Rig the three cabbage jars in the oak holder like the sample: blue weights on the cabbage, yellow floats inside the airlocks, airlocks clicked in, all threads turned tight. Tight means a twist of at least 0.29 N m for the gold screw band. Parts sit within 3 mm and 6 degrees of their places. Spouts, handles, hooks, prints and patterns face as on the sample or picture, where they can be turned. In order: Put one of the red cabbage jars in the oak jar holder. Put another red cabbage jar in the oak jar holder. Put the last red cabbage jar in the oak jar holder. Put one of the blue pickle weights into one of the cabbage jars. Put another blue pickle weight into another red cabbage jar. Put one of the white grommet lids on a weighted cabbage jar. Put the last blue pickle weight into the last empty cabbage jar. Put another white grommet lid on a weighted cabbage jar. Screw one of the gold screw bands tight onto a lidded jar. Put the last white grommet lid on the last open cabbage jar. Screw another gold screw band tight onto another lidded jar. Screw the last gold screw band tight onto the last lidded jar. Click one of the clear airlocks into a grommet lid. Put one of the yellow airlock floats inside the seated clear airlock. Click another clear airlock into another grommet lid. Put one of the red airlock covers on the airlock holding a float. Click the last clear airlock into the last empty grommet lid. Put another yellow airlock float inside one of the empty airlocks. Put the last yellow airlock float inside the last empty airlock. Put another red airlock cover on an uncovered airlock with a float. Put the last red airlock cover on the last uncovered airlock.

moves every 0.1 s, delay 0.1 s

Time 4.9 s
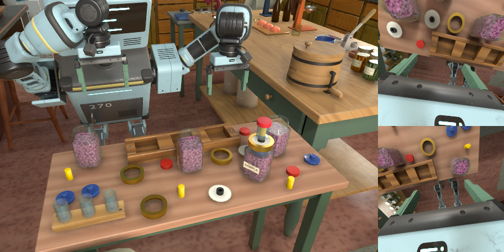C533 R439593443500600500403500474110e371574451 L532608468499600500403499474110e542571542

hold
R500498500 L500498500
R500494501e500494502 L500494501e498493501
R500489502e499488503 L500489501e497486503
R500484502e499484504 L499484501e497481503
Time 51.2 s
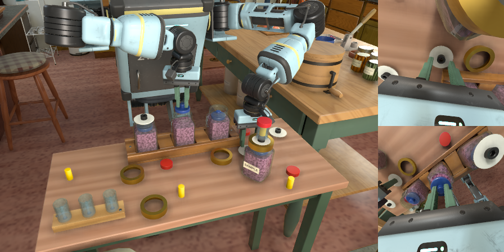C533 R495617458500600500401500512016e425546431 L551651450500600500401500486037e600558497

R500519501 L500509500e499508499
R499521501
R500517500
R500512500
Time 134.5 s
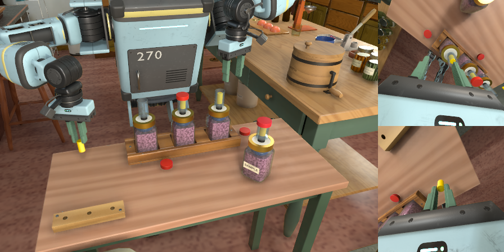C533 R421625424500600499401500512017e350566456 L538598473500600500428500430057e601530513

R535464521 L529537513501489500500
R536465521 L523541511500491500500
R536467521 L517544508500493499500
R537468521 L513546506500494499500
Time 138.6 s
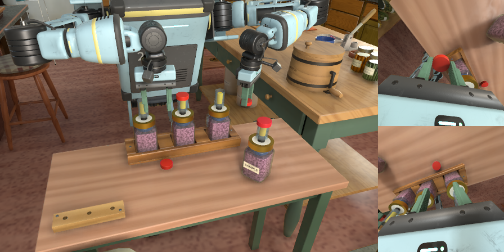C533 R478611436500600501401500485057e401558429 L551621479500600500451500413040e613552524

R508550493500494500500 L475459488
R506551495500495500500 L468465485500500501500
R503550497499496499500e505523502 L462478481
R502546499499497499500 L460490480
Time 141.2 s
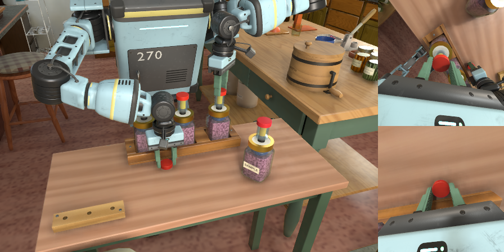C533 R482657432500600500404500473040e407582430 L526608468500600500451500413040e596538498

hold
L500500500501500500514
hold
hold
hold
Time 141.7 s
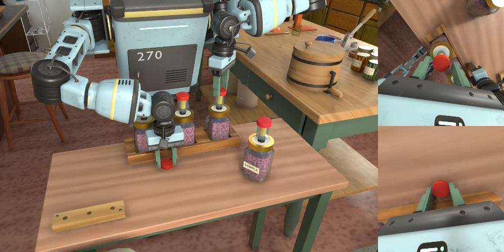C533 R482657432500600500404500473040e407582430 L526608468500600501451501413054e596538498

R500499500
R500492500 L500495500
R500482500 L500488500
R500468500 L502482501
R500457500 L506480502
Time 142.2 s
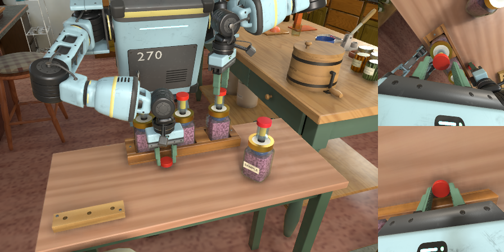C533 R482653432500600500404500473040e406580430 L526606468500600501451500413054e596537499

R499450501 L516484506
R498449502e496471498 L527490509
R497449504e496470499 L535494512
R495450505 L538498514
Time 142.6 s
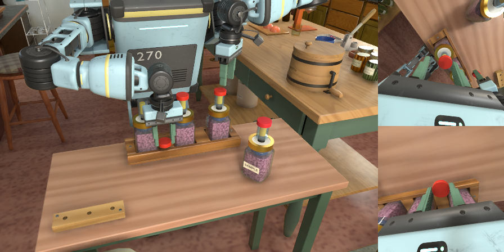C533 R481632432501600500404500473040e404569428 L533599470500600500451500413054e601536507

R492452508 L537501514
R489453511 L534501512
R483457516 L526501509
R479464521 L515500506
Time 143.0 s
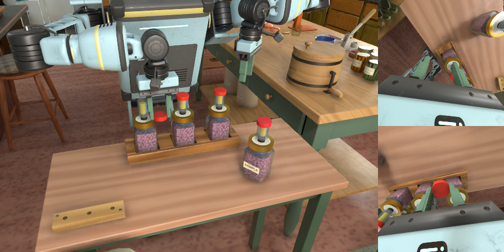C533 R478613435501600500404500473040e401558429 L548598475500600500451500413054e610543524

R474477526e479485506 L507500503
R473491527e478491506 Le500497503
R479503521
R487509513
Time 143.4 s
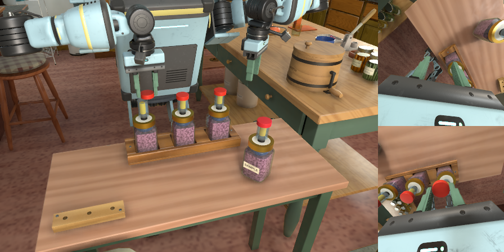C533 R469600445500600499404500473040e392551431 L554598477500600501451500413054e612544528

R495507506
R499503501
hold
hold
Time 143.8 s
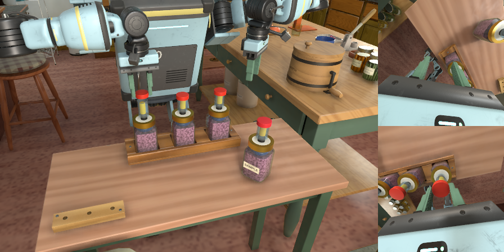C533 R464602450500600500404500473040e389553432 L554598477500600501451500413054e612544528

R500504501
R499508501
R499510501
R500509501
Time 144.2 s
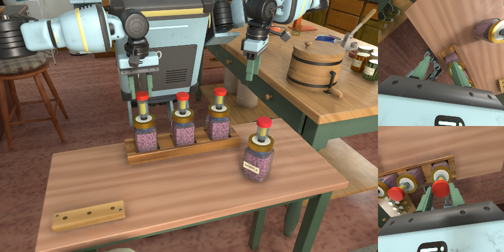C533 R464603450500600500404500473040e389554432 L554598477500600501451501413054e612544528

R500509500
R500509500
R499509500
R499509500
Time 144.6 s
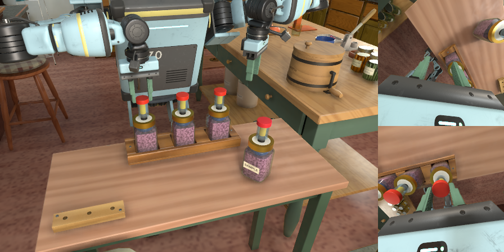C533 R463607450500600500404500473040e389556432 L554598477500600501451500413054e612544528

hold
hold
R499503500
R499501500
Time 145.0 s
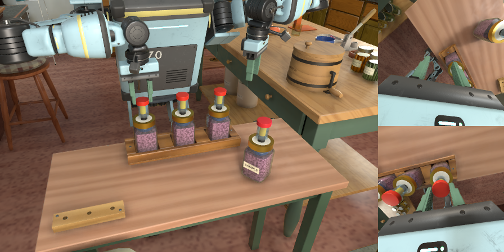C533 R463608450500600500404500473040e389556432 L554599477500600501451501413054e612544528

R499500500
hold
hold
R500500500500500501514
hold
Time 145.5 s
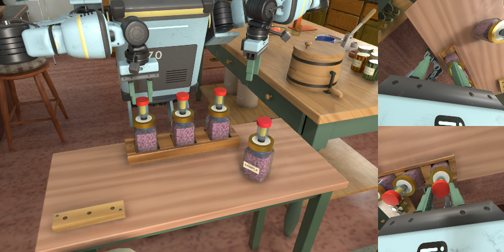C533 R463608450500600500404500473040e388556432 L554598477500600501451501413054e612544528

hold
hold
R500497500
R500491500
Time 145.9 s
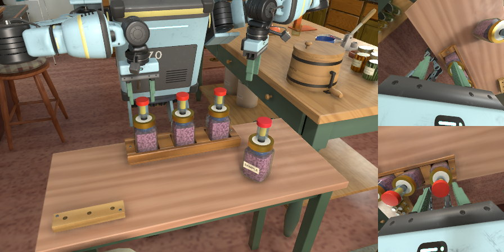C533 R463608450500600500404499473054e389556432 L554598477500600501451501413054e612544528

R498482500
R496474499e497483504
R490468497
R482465495
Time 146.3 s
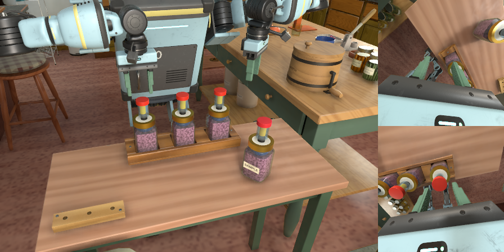C533 R462599450500600500404500473054e388552432 L554598477500600501451500413054e612544528

R477466493
R475468492
R479474494501500501500
R485482496
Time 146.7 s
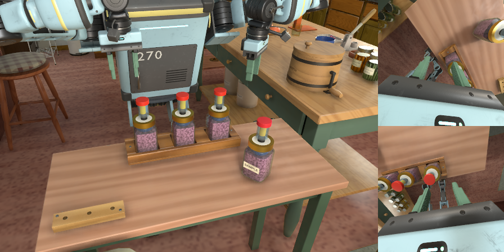C533 R453586447500600500404500473054e378546437 L554598477500600501451501413054e612544528

R492491497
R497497499
hold
R500500500
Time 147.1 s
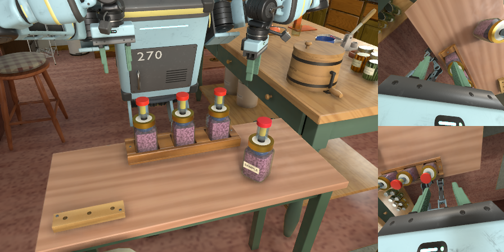C533 R449580446499600501404500473054e375545439 L554598477500600501451501413054e612544528

hold
hold
hold
hold
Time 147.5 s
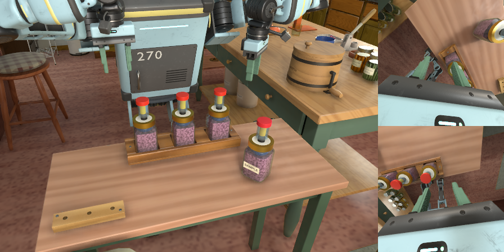C533 R449580446499600501404499473054e375545439 L554598477500600501451501413054e612544528

hold
hold
hold
hold
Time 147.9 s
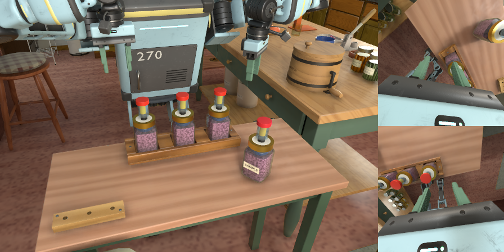C533 R449580446499600501404499473054e375545439 L554598477500600501451501413054e612544528

done
